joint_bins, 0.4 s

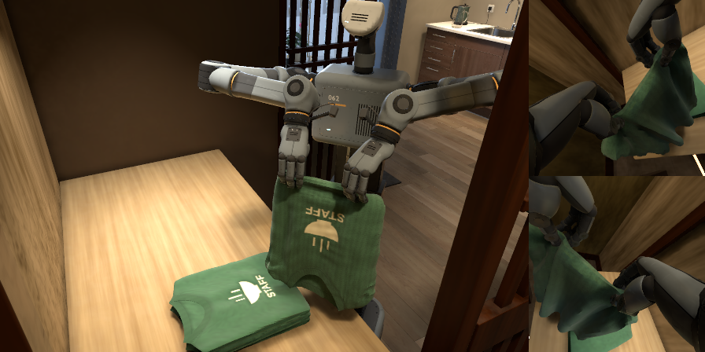R joints 89 66 -70 129 68 -77 76, 529 -40 414, 0 1 -100, 98 19 0, 2, tips 16 41 122, 25 59 125, 6 60 125, -13 53 121. L joints 113 84 -99 133 81 -52 56, 529 110 416, 0 0 -100, -92 38 0, 2, tips 19 -41 122, 25 -61 125, 6 -60 125, -13 -54 122. Torso joints 842. Base. Camera 1357 253 935, -78 -36 -50, -42 91 -1

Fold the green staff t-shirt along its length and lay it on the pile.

128 128 128 128 128 128 128 0 128 128 128 128 128 128 128 128 128 128 128 128 128 128 128 128 128 128 128 0 128 128 128 128 128 128 128 128 128 128 128 128 128 128 128 128
